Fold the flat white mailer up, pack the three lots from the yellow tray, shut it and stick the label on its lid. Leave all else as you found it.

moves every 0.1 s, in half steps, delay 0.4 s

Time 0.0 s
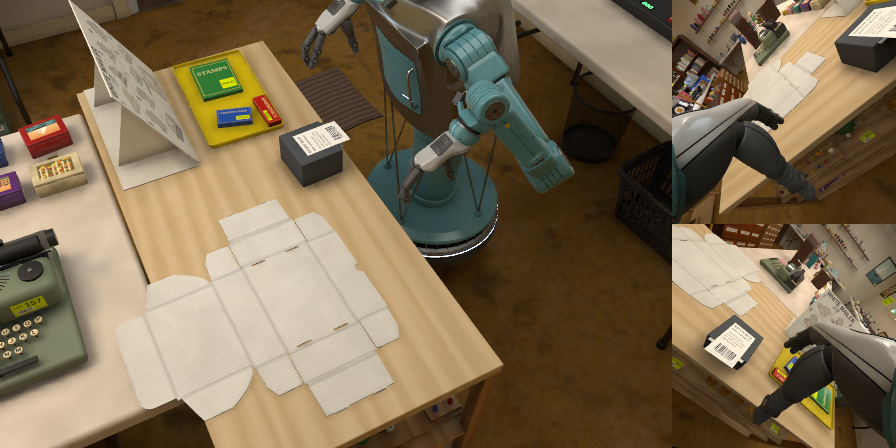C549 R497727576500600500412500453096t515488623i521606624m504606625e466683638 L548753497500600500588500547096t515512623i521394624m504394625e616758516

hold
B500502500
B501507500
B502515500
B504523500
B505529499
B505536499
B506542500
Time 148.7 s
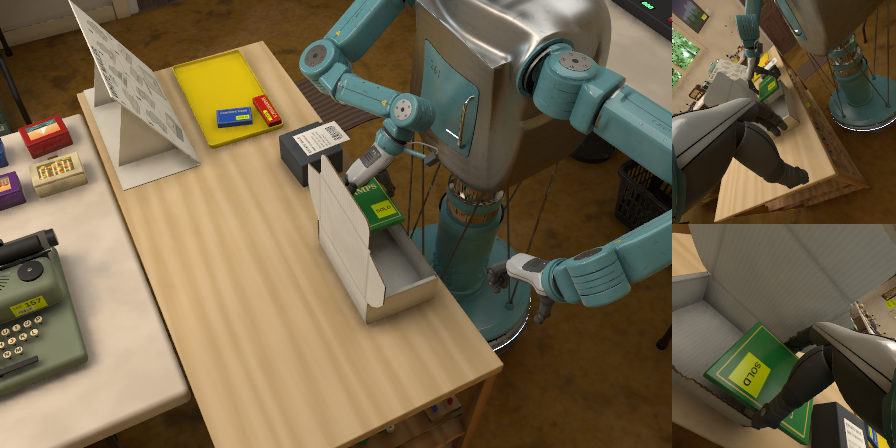C549 R515756485498600500409498458096t515483620i521604625m504603625e493720556 L578733411500600500561500421070t515496625i522411625m504411625e648681429

Ri499485503m501487501
hold
hold
hold
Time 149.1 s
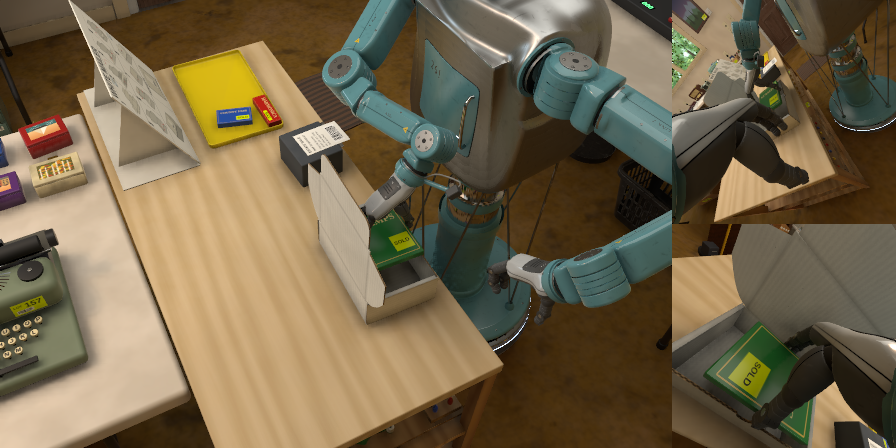C549 R523757466498600500409498458096t515483620i521604625m504603625e506715539 L578734411500600500561500421070t515496625i522411625m504411625e648681428

R487522494
R476544489
R480558491
R491560495
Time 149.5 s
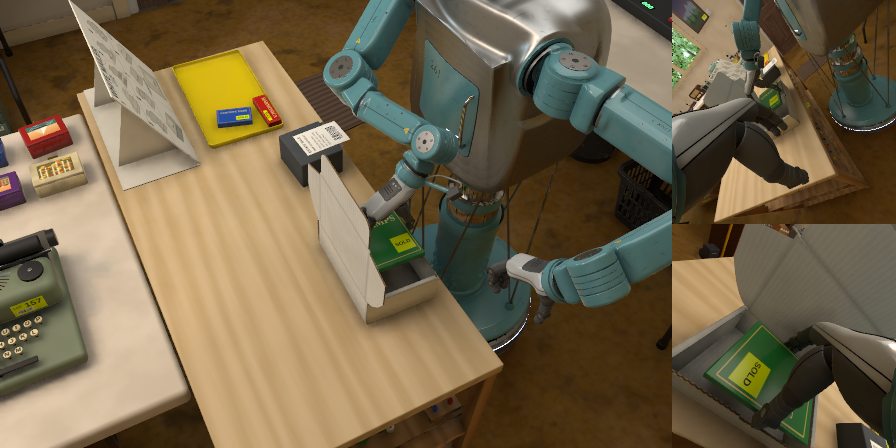C549 R523757466498600499409498458096t515483620i521603625m505603626e507715539 L578733411500600500561500421070t515496625i522411625m504411625e648681428

R498560498
R498556500
R498546500e520526509
R498532500e517522508
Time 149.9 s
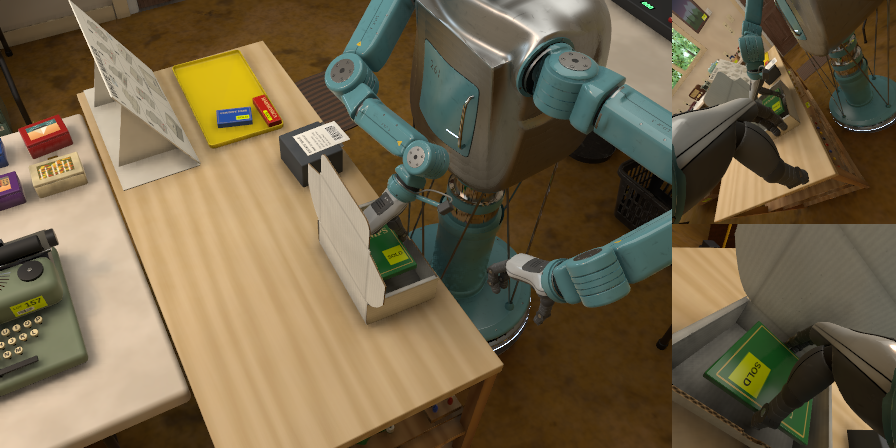C549 R519767464498600499409498458096t515483620i521603625m505603626e508718540 L578733411500600500561500421070t515496625i522411625m504411625e648681428

R500516500
hold
R500502500
hold
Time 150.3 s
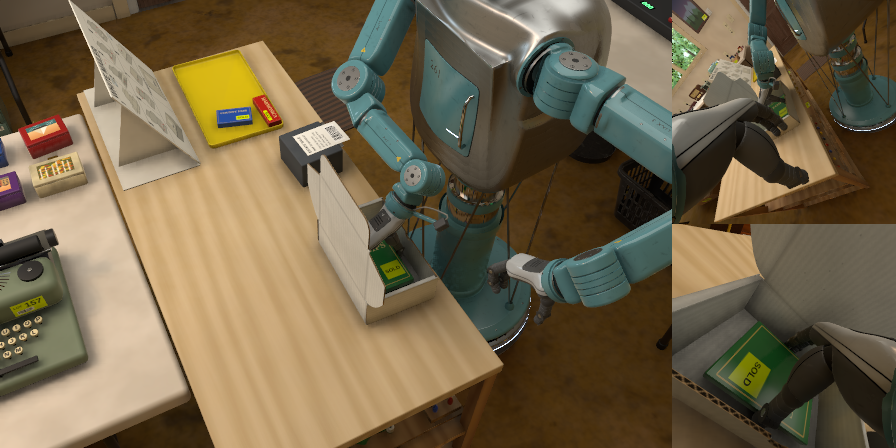C549 R519778464498600499409498458096t515483620i521603625m505603626e511723542 L578733411500600500561500421070t515496625i522411625m504411625e648681429

R500504500t499508502i500489503m500490501
Rt500503501i500496501m500497500
Rt500499500i500501500m500501500
Rt500499499i500501500m500501500
Rt500499499i500501500m500502501
Rt500498499i500501500m500503500
R500502500502500500500t503496498i500504498m500508497
Rt499497498i500510495m500511495
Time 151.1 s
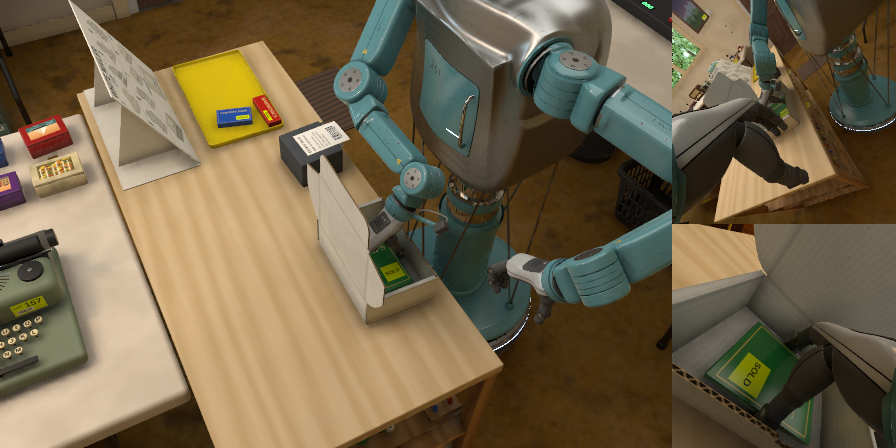C549 R519779464498600499410497458096t515481620i521606624m504603625e512724542 L578733411500600500561500421070t515496625i522411625m504411625e648681428

R498502500t500499499i500510493m500511494
Ri500510493m500511495
Rt502498499i500502498m500511496
Rt500497499i500498501m500508498
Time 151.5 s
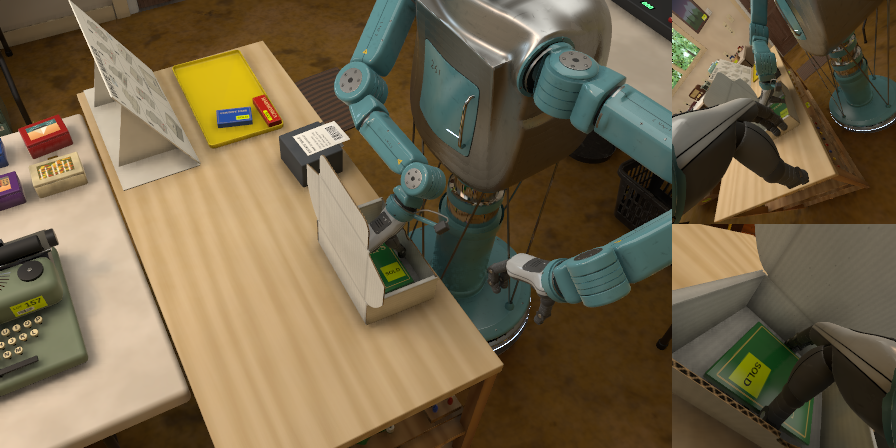C549 R519779464497600499410497458096t516478618i521607624m504606625e513724542 L578733411500600500561500421070t515496625i522411625m504411625e648681428

Rt500501500i500497501m500503499
Rt500512504i500491503m500496501
Rt500524505i499485504m500491502
R500496500t500523504i499485504
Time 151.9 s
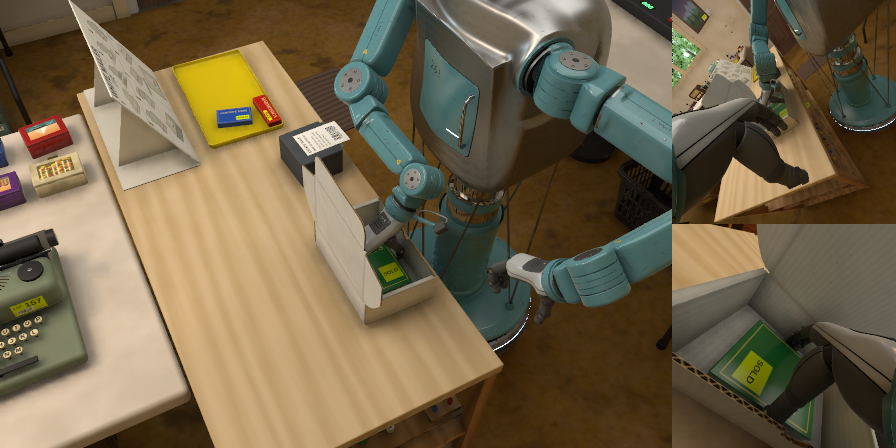C549 R519779464498600499409498458096t516482619i521616618m505611622e513724542 L578733411500600500561500421070t515496625i522411625m504411625e648681428

R500480500t500516503i500490503
R500460500t500507502i500495502m500495502
R502436500t500502500i500498501m500497501
R506420501t500501500i500500501m500499501
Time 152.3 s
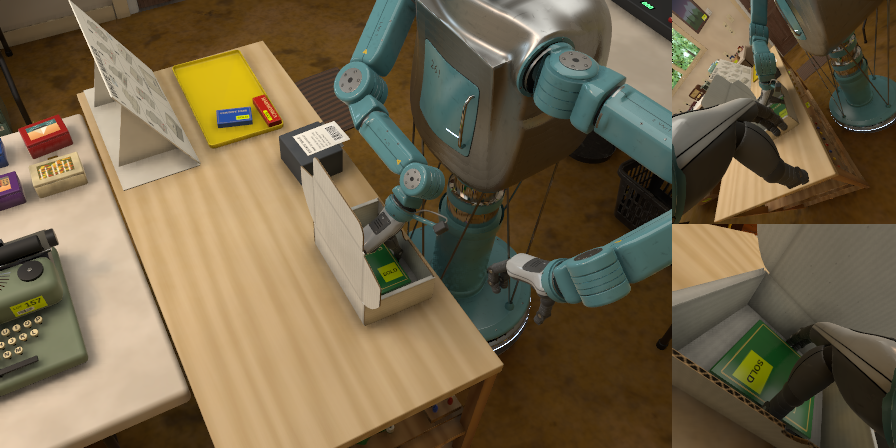C549 R519779464498600499409498458096t515488621i521609621m505609622e513724542 L578733411500600500561500421070t515496625i522411625m504411625e648681428

R515416506t500499500i500502500e484472488
R524424511t500497499i500502499m499500500e484466484
R517452508t500498500i500499500m500498501e490476489
R507484503t500495498i500502499m500504498e497490496
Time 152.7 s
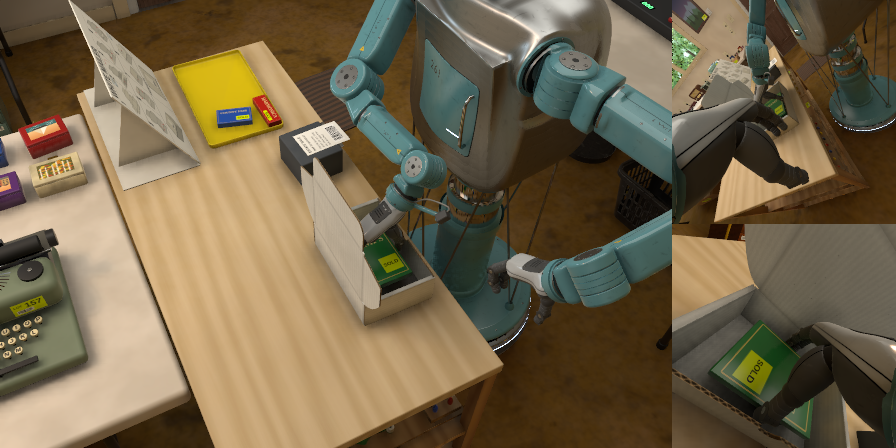C549 R519769464498600499409498458096t515487621i521609621m505609623e511722542 L578733411500600500561500421070t515496625i522411625m504411625e648681428

Ri500502500
hold
R497496507500496500500t500502501i500499501m500497502
R489474546500480500500t500508504i500493504m500490504e440482533
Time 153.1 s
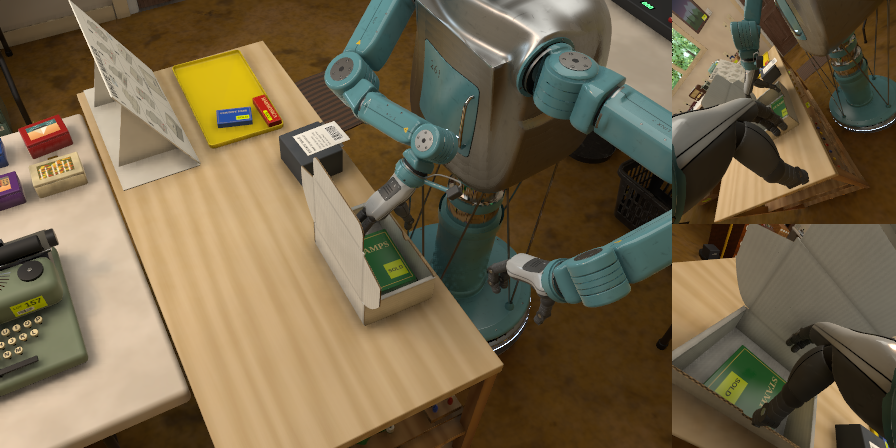C549 R522756466498600499410497457096t515485621i521610621m504609624e508716539 L578733411500600500561500421070t515496625i522411625m504411625e648681428

R477454588500464500500t500510505i500488505m500488504e403482571
R459456609502456500500t500509504i500486504m500489502
R445470611502456498500t500508502i500489502m500489500
R430490605502460498500t500508501i500491500m500489500
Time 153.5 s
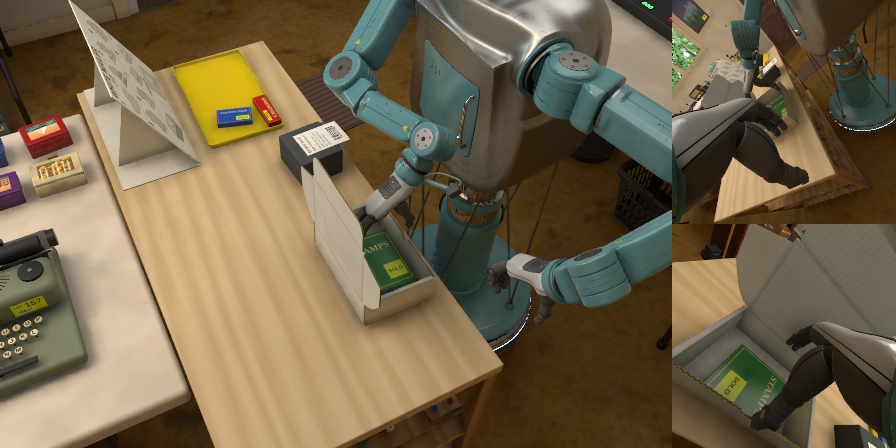C549 R522755467498600499411498455096t515483620i521612621m504611623e507716540 L578734411500600500561500421070t515496625i522411625m504411625e648681428

R420506601502464500500t500510500i500497500m500496500
R413514600502466500500t500503500i500497500m500497500e445474664
R413514600502466500500t500502500i500497500m500498500e462462669
R415512597502466500500t500501500i500499500m500499500e484456668
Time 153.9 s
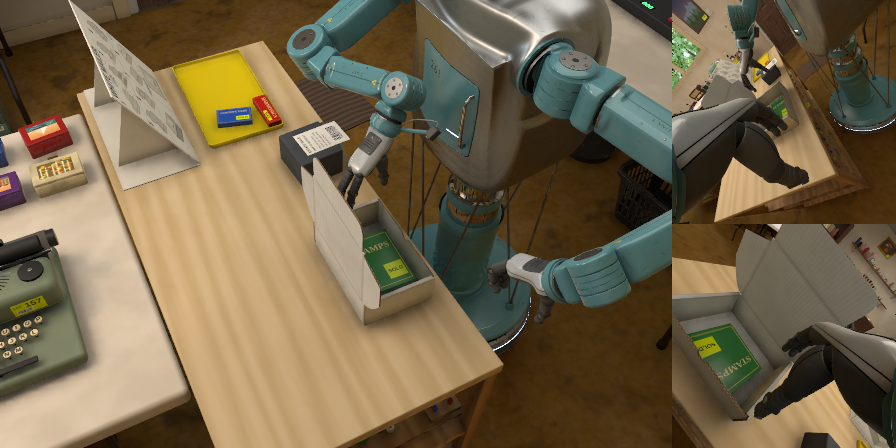C549 R513747490498600498429497430086t515494625i521596626m504596625e487713560 L578733411500600500561500421070t515496625i522411625m504411625e648681429

R415512597502466498500t500513501i500494501m500496500e505452659
R413512598502466498500t500502500i500499500m500499500e519448647
R413514598500466500500t500506500i500495500m500497500e531446627
R413514596500466500500t500516499i500488499m500494499
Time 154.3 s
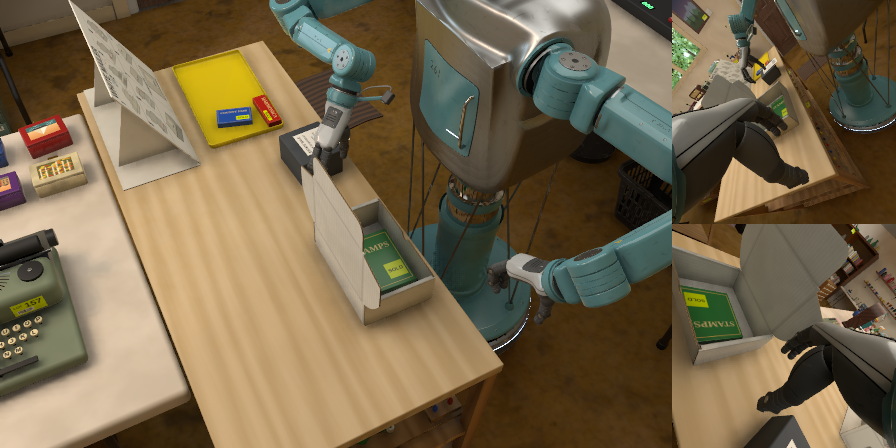C549 R495750511498600499450498414076t516500625i521591626m504591626e475709595 L578733411500600500561500421070t515496625i522411625m504411625e648681429

R413512596500468500500t500498500i500501500m500500499
R413512596500468500500t500492499i500506499m500504500
R415514597502468500500
R415518595502472500500
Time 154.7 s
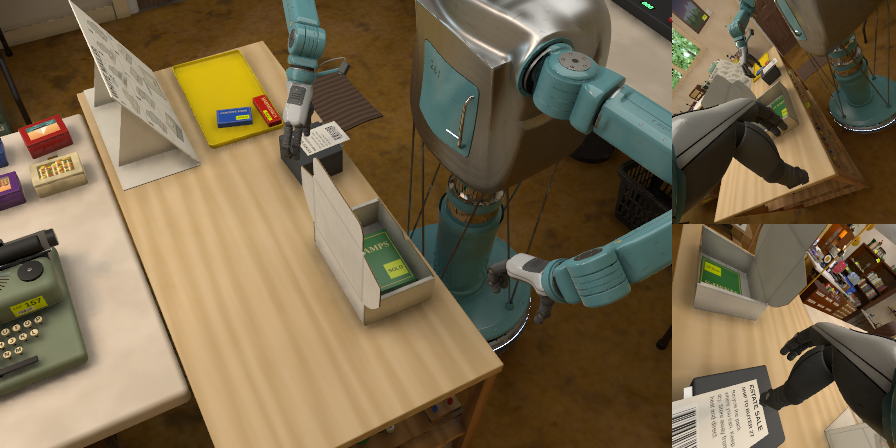C549 R477753533499600499473499404065t516508625i521587626m504588626e479698626 L578733411500600500561500421070t515496625i522411625m504411625e648681429

R417520595500476500500i500501500
R417522595500478500500
R417522595500480500500
R417522595502482500500
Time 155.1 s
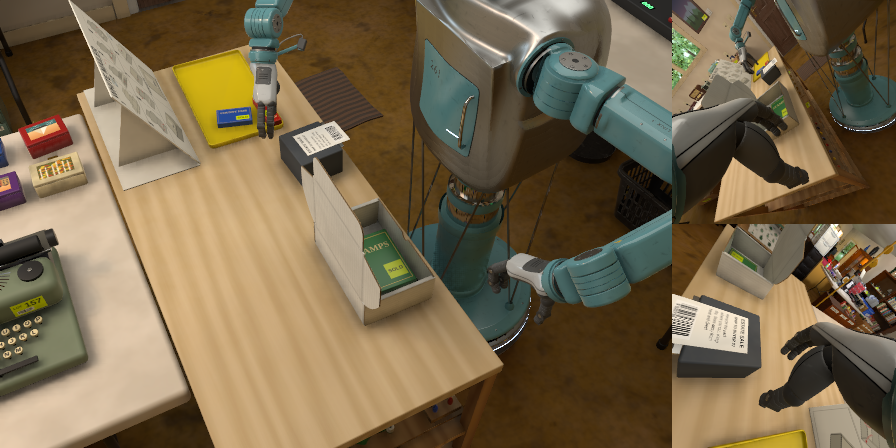C549 R458756554500600499496499400071t515504625i521590625m504590625e486691640 L578733411500600500561500421070t515496625i522411625m504411625e648681429

R422522590502484500500e480512471
R452514556500488502500
hold
hold
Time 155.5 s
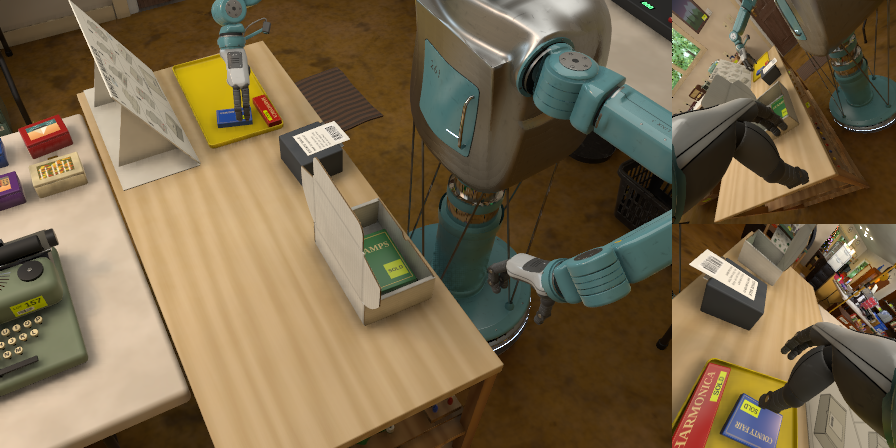C549 R440760575501600498511498401072t515503624i521590625m504591625e487692642 L578733411500600500561500421070t515496625i522411625m504411625e648681429

hold
R498528500502500500500
R498556500
R500560498
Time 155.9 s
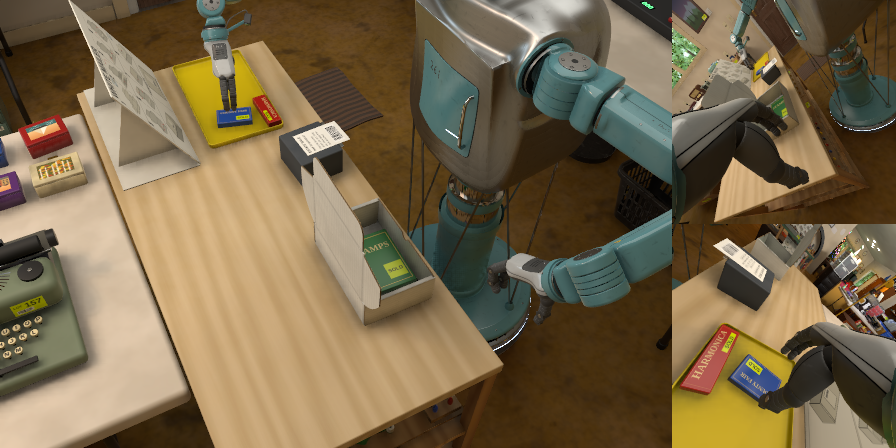C549 R432762584500600498518498402072t515503624i521590625m504591625e485694638 L578733411500600500561500421070t515496625i522411625m504411625e648681428

R500548498
R500538500
R500532500
R500520500
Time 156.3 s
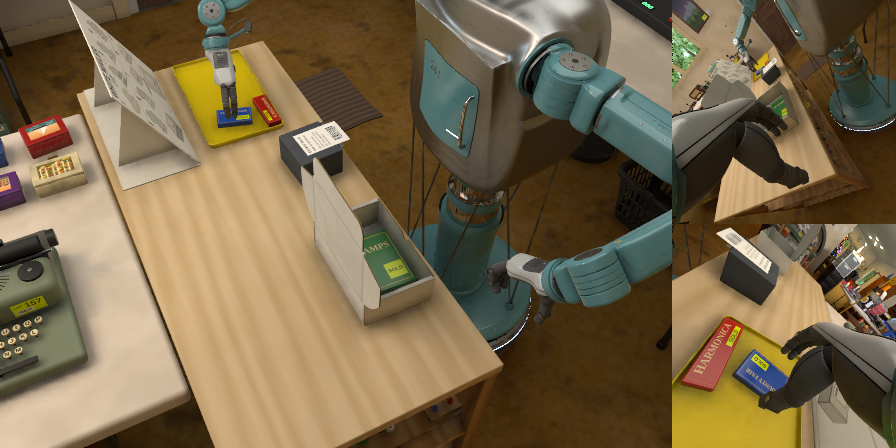C549 R432770584501600499518499402072t515503624i521590625m504591625e484697636 L578733411500600500561500421070t515496625i522411625m504411625e648681429

hold
hold
hold
hold
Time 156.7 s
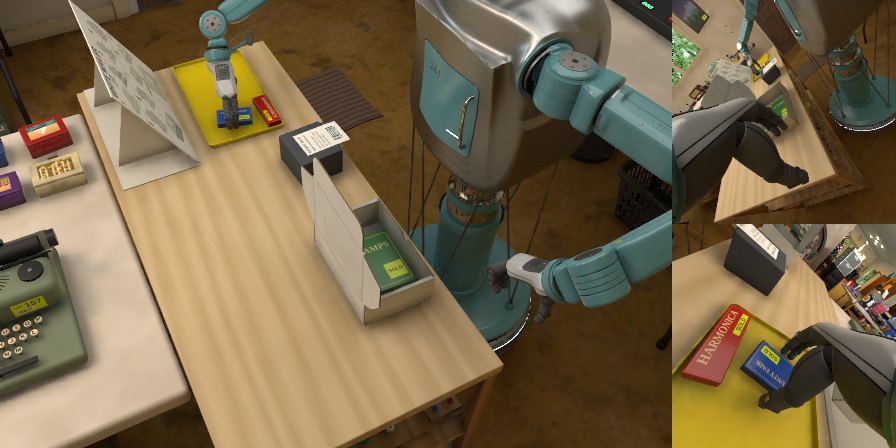C549 R432778584500600499518499402072t515503624i521590625m504591625e483701633 L578733411500600500561500421070t515496625i522411625m504411625e648681429

R498500500500498500500
R498498500
R500498500
hold
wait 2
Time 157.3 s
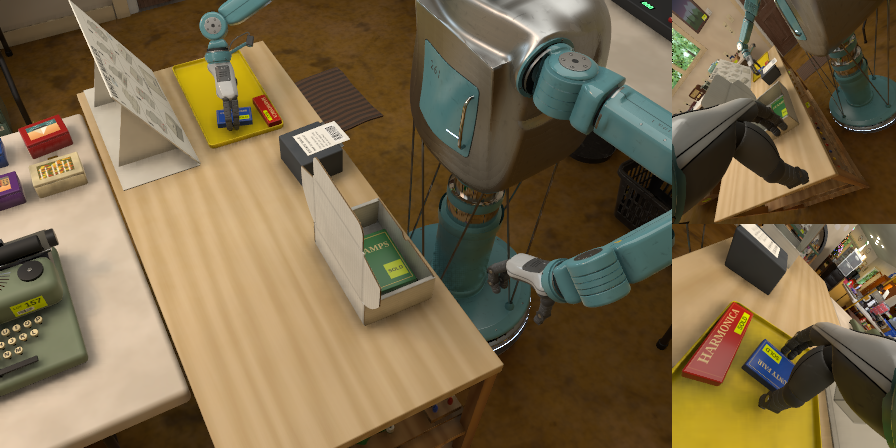C549 R432778584500600499518499402072t515503624i521590625m504591625e483702632 L578733411500600500561500421070t515496625i522411625m504411625e648681429

Rt500506500i500494500m500495500
hold
Ri500495500m500495500
Rt499505500i500495500m500495500
Rt499505500i500495500m500495500
Ri500495500m500495500
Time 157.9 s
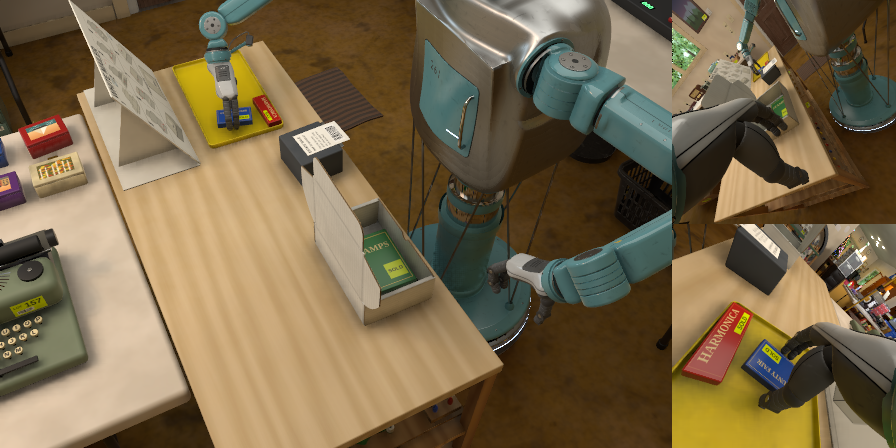C549 R432778584500600499518499402070t516504624i521589625m504590625e483701632 L578733411500600500561500421070t515496625i522411625m504411625e648681429

Rt500504500i500495500m500495500
Rt500499500i500501500m500495500
Rt501503500i500498500m500499500
Rt501512499i500493499m500498499
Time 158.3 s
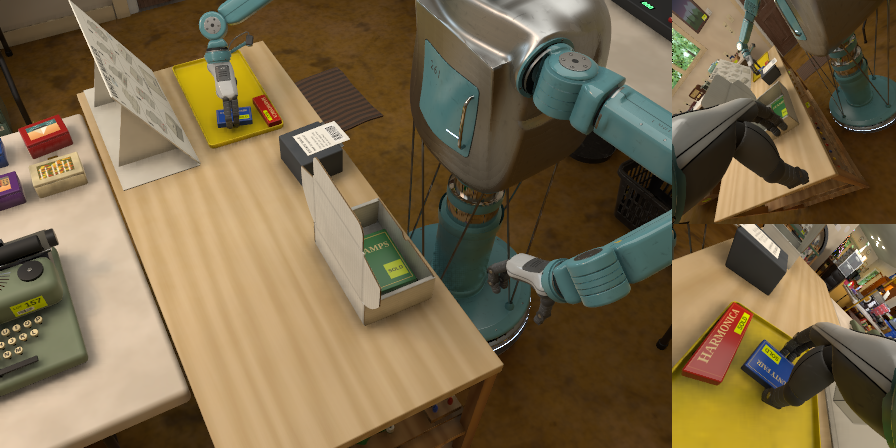C549 R432778584500600499518499402056t515511624i521582625m504583625e483701632 L578733411500600500561500421070t515496625i522411625m504411625e648681429

Rt501520498i500488499m500496499
Rt501521497i500488498m500494498
Rt501521496i499486498m500492498
Rt501521497
Rm500492499
Ri500486498
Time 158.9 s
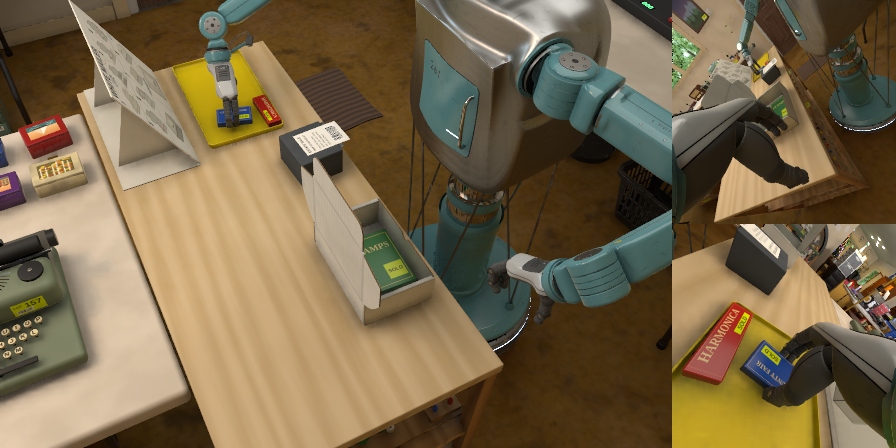C549 R432778584500600499518499402051t515513624i521579625m504580625e483701632 L578733411500600500561500421070t515496625i522411625m504411625e648681429

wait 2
R500498500
R500492500
R500486500
R500486500
R500492500
hold
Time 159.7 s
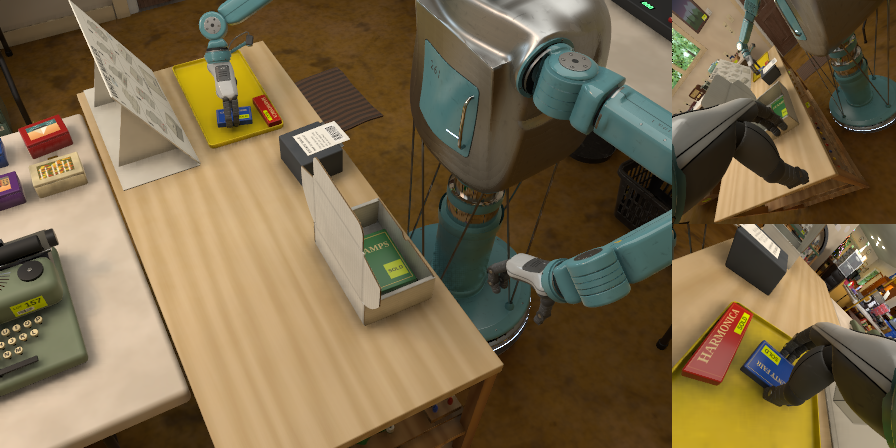C549 R432778584500600499518499402051t515513624i521579625m504579625e483701632 L578733411500600500561500421070t515496625i522411625m504411625e648681429

hold
R500460500
R500422500
R503404495e506452527
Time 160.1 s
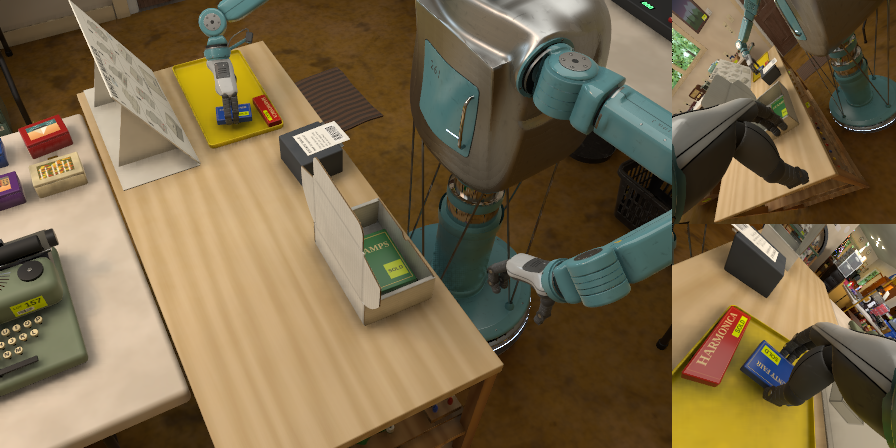C549 R432775584500600499518499402051t515513624i521579625m504579625e483700633 L578733411500600500561500421070t515496625i522411625m504411625e648681429

R514410488
R534432467500496500500
R555458446500492500500
R569478431500492498500
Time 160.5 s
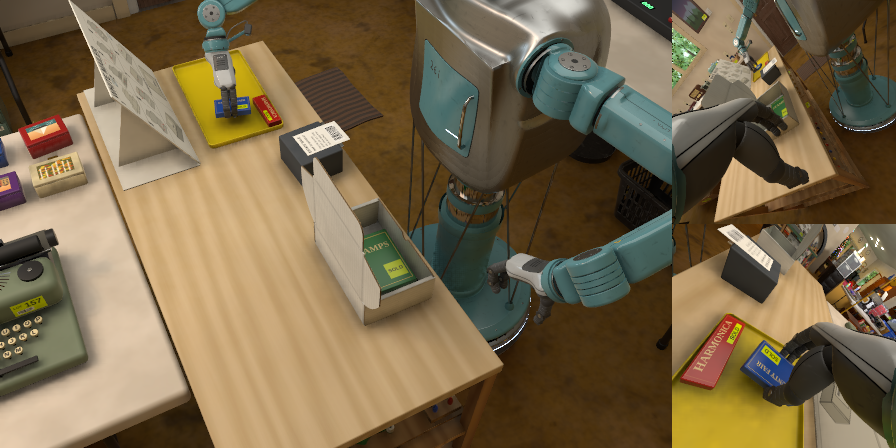C549 R431767584500600499518499402051t515513624i521579625m504579625e484697636 L578733411500600500561500421070t515496625i522411625m504411625e648681428

R574494427500492498500
R574500427500490500500
R576500426498490500500e490500487
R576500424498490498500
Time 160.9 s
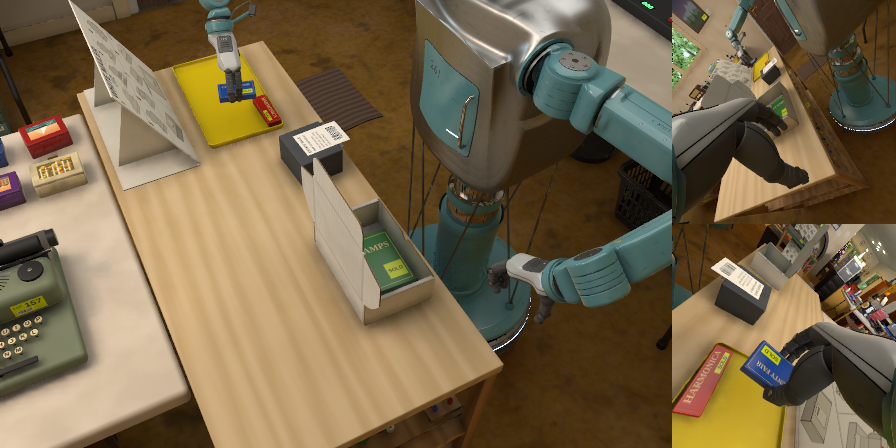C549 R438753577500600499521500402051t515513624i521579625m504579625e486690641 L578733411500600500561500421070t515496625i522411625m504411625e648681428

R576500424500490498500
R576502426500490498500
R574502427498490500500
R574500427498490500500
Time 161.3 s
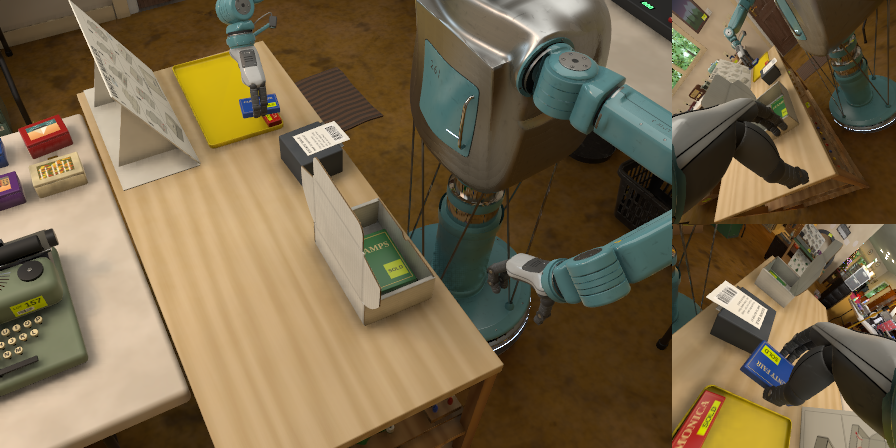C549 R454752561500600500528500404051t515513624i521579625m504579625e486690640 L578733411500600500561500421070t515496625i522411625m504411625e648681428

R576500426500492500500e474508449
R576500426500492500500e473506439
R574500425500490498500e474510431
R569500421498492498500e475512425
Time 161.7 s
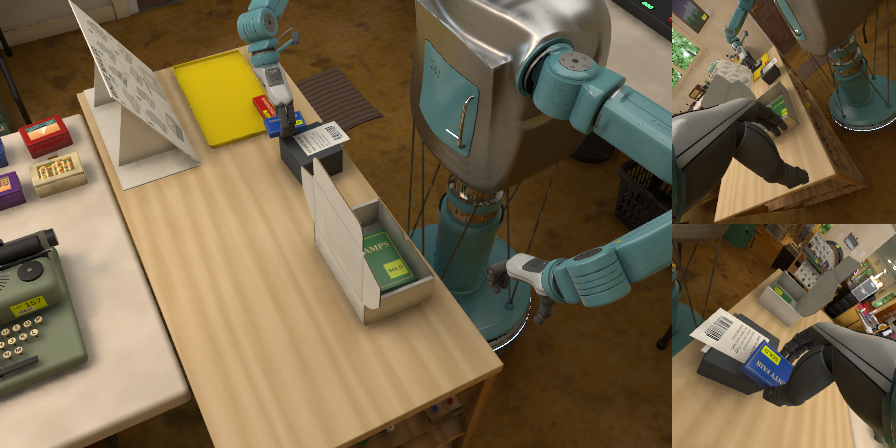C549 R470752545500600499535499406051t515513624i521579625m504579625e481692633 L578733411500600500561500421070t515496625i522411625m504411625e648681428

R565502418498494500500e480516416
R556502413e484518407
R549504408500498500500e490516400
R545504405e495512398
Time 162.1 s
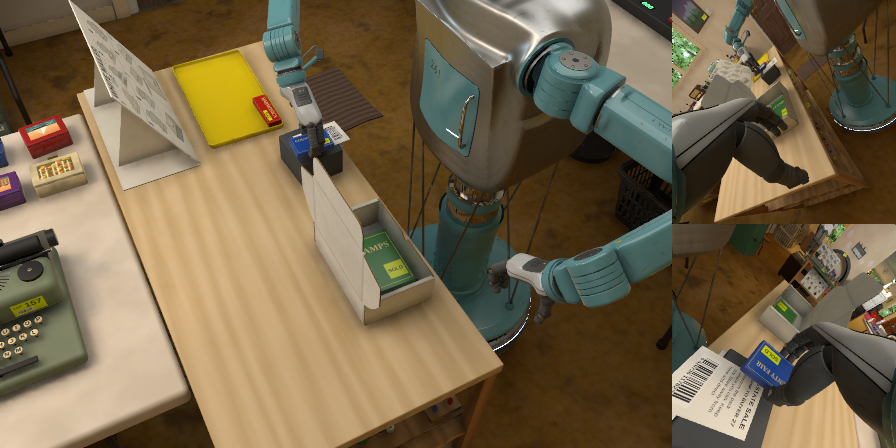C549 R486752529500600500541500409051t515513624i521579625m504579625e476694620 L578733411500600500561500421070t515496625i522411625m504411625e648681428

R544504403
R545504405
R543504405
R541504405
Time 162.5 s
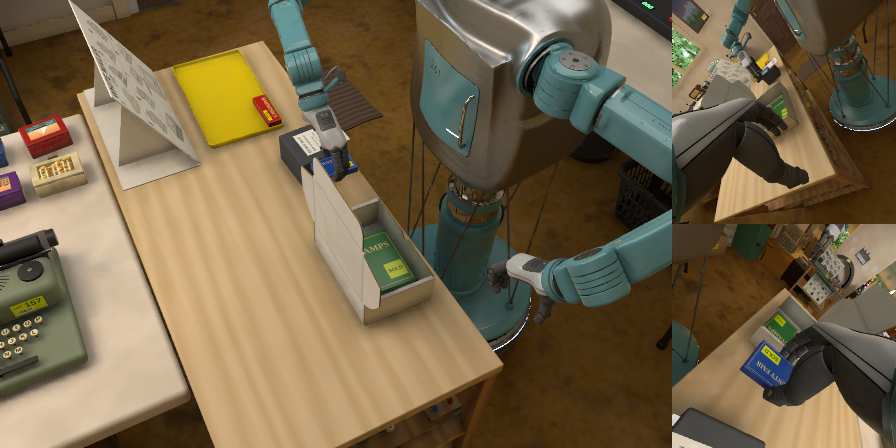C549 R499753510500600500544500410051t515513624i521579625m504579625e472698600 L578733411500600500561500421070t515496625i522411625m504411625e648681428

R542506403
R542506403e541502405
R543504405e547500408
R543504405e556500411
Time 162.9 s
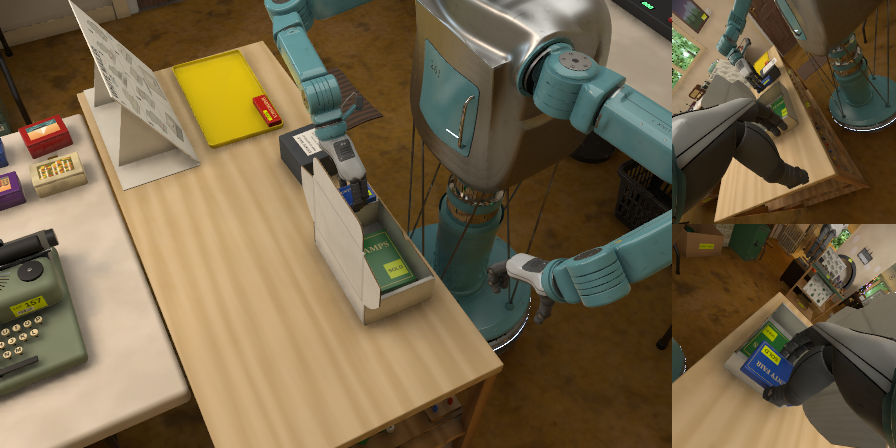C549 R508754489500600500544500410051t515513624i521579625m504579625e474701578 L578733411500600500561500421070t515496625i522411625m504411625e648681428

R539504409e561500418
R524502444
R507500481
hold
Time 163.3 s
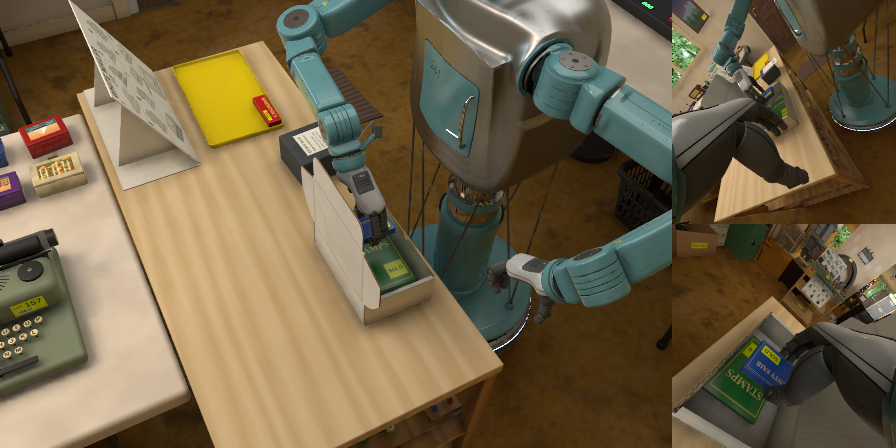C549 R516755471501600500544500410051t515513624i521579625m504579625e483701557 L578733411500600500561500421070t515496625i522411625m504411625e648681428

hold
hold
hold
R498522498
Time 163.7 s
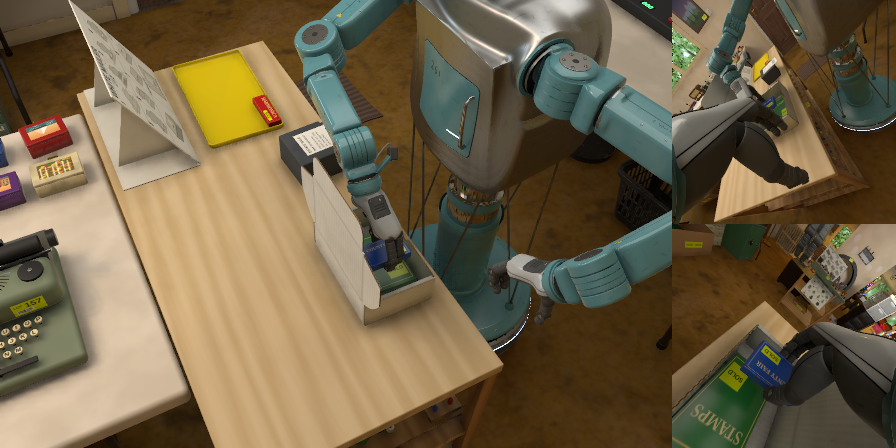C549 R523756455500600500544500410051t515513624i521579625m504579625e491701545 L578733411500600500561500421070t515496625i522411625m504411625e648681428

R497546496
R499554496
R498552498
R496548501
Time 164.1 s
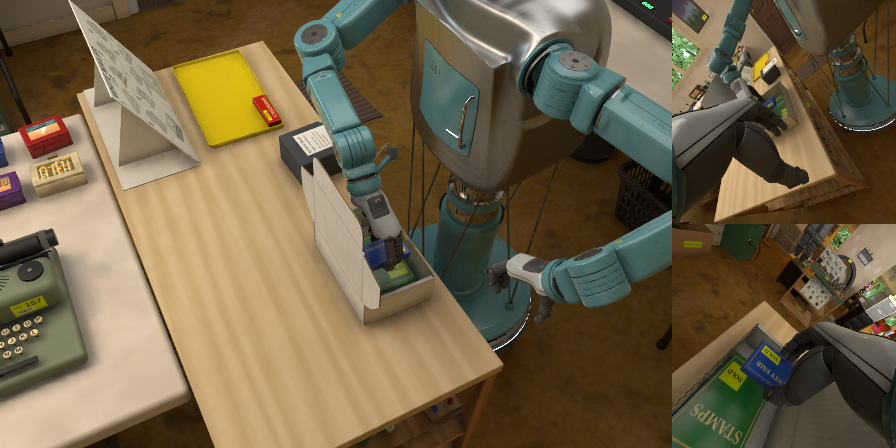C549 R523756456500600499544499410051t515513624i521579625m504579625e491702545 L578733411500600500561500421070t515496625i522411625m504411625e648681428

R498544498
R500536498
R500526500
R500514502
